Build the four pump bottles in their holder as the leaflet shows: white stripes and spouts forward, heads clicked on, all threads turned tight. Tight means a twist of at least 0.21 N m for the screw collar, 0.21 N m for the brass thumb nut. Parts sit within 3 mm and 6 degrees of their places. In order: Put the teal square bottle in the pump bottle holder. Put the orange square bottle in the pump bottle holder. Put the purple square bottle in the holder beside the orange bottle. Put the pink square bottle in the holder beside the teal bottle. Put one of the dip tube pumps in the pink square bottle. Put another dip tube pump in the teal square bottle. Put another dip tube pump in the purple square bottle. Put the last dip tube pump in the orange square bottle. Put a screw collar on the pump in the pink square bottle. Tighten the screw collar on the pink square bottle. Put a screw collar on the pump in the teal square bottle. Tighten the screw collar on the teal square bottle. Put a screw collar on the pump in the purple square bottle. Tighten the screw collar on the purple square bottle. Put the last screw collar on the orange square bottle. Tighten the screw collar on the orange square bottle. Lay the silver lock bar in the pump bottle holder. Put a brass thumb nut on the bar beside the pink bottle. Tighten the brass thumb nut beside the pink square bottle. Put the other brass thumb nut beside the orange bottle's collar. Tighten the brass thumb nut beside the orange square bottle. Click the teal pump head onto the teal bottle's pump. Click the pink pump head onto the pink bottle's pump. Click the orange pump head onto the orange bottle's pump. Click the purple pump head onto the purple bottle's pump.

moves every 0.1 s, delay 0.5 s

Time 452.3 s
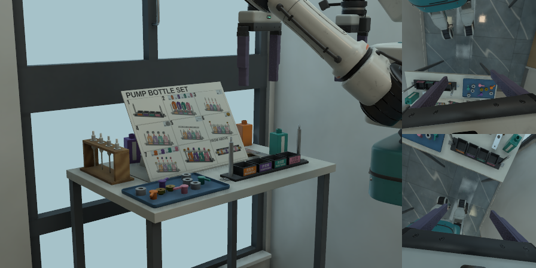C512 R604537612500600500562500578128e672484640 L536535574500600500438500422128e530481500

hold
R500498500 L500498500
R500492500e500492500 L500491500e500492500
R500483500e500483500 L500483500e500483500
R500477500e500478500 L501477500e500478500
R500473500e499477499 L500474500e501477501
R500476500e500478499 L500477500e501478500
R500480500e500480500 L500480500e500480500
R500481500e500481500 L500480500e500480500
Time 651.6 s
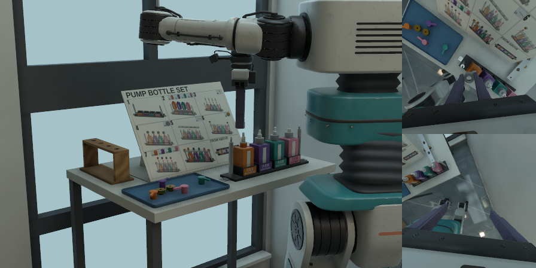C512 R643514642500600500599500513128e711459615 L531575638500600500505500600029e470501590

hold
L494501499
L488504497
L487507497e495501490
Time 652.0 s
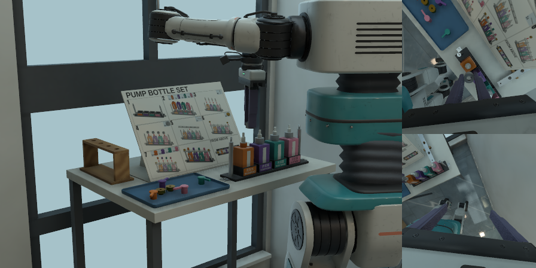C512 R643514642500600500599500513128e711459615 L537577642500600500479500598029e475501601

L490509498e497499493
L494510499e499502497
L497511499
L499511499
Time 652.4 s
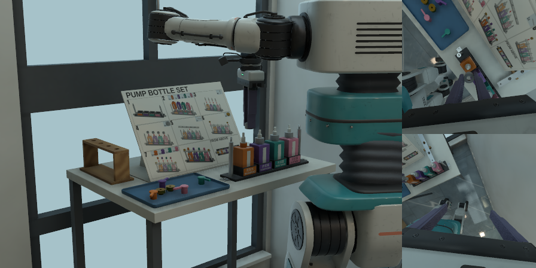C512 R643514643500600500599500513128e711459615 L536577642500600500478500598029e475501600

L500511500
L500510500
L500509500500502500500
L500507500500511500500
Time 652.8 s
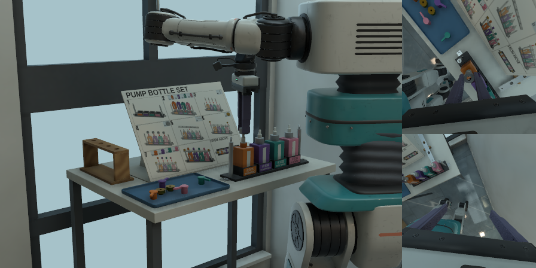C512 R643514642500600500599500513128e711460615 L532581641500600500478500598029e473502596

L500505500500522500500
L500504500501529500500
L500503501501533500500
L500503500500534500500e501498502
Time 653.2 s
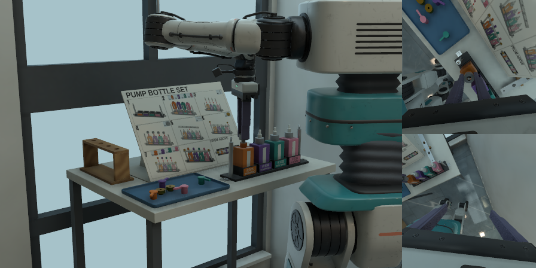C512 R643514642500600500599500513128e711460615 L532586641500600500479500598029e473504597

L500503500500532500500
L500503500500519500500
L500501500500506500500
hold
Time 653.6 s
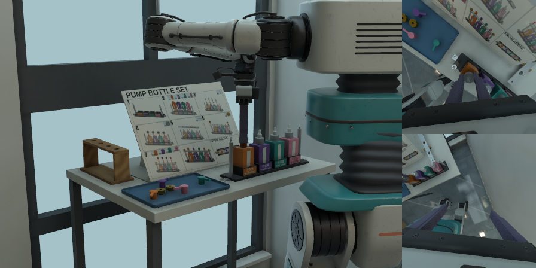C512 R643514642500600500599500513128e711460615 L532588641500600500514500599029e473505597

hold
L500501500500500500500
L500502500500502500500
L500502500500511500500
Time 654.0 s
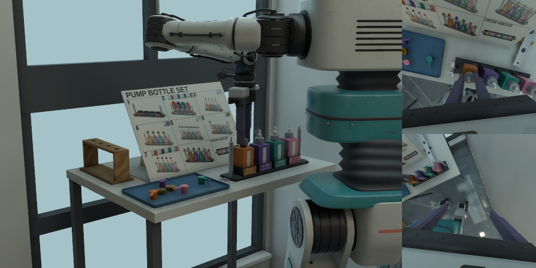C512 R643514642500600500599500513128e712458615 L532589641500600500549500587029e473505597

L500501500500523500500
L500501500500538500500
L500501500500549500500
L499501500500553500500e501497501
L499501500500553500500
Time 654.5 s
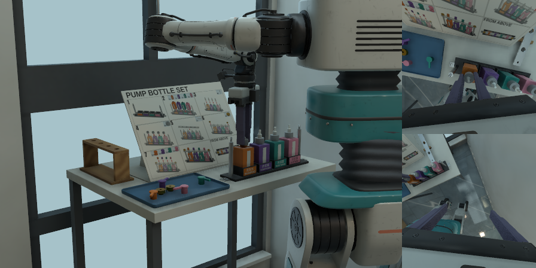C512 R643514642500600500599500513128e712458615 L532590641500600500550500587029e473505597

L500501500500554501500
L500501500500554501500
Re500501500 L499501500500554500500e501496502
L499501500500554500500
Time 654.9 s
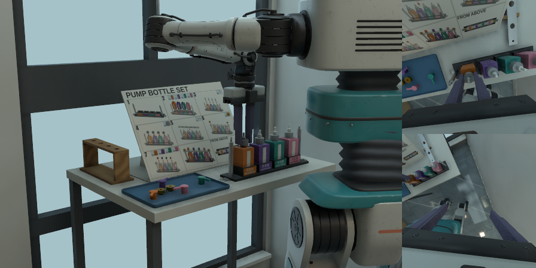C512 R643514642500600500599500513128e712458615 L532590641500600500587500549029e473505597

L499501500500554501500
L499501500500554501500
L499501500500554500500
L499501500500554500500e501495501
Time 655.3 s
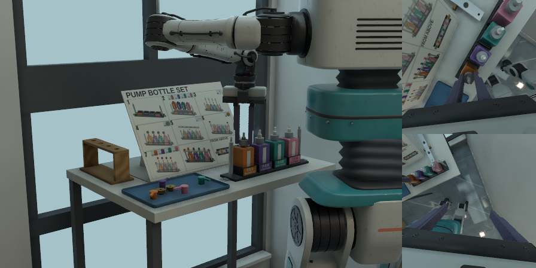C512 R643514642500600500599500513128e712458615 L532590641500600500595500470029e473504598

L499501500500554501500
L500501500500554501500
L500501500500554500500
L499501500500554500500
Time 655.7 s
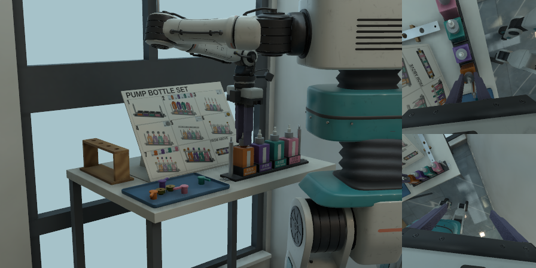C512 R643514642500600500599500513128e712458615 L532590641500600500543500410029e473503598

L499501500500554500500e501497501
L500501500500554500500
L500501500500554500500
L500501500500554500500
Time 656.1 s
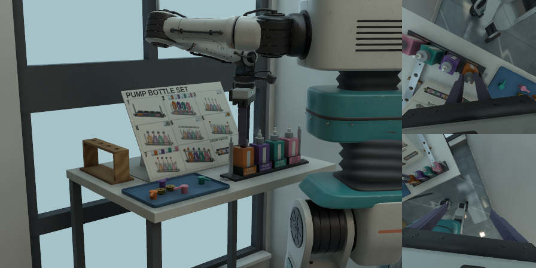C512 R643514642500600500599500513128e712458615 L532590641500600500463500407029e474502598

L500501500500554500500e501497501
L500501500500552500500
L500501500500542500500
L500501500500530500510
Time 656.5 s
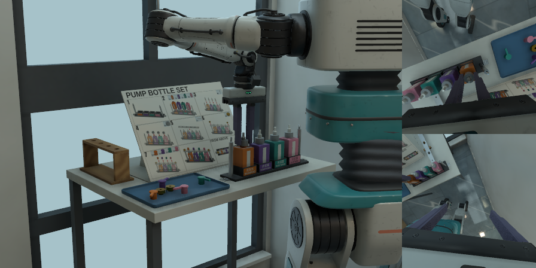C512 R643514642500600500599500513128e712459615 L532590641500600500407500463029e474501598

L500501500500516500500
hold
L500501500500501500500
hold
